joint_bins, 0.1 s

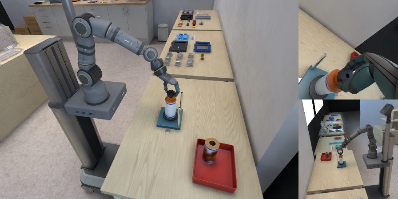R joints 8 5 11 116 -31 28 46, 504 -8 187, -1 1 -100, 94 -35 -1, 32, tips 12 17 104, 19 61 105, 4 62 105. Torso joints 580. Base. Camera 591 -701 708, -22 75 -63, 97 23 -6

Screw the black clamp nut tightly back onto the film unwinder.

111 139 119 115 122 157 169 53 128 128 128 128 128 128 128 128 128 128 128 128 128
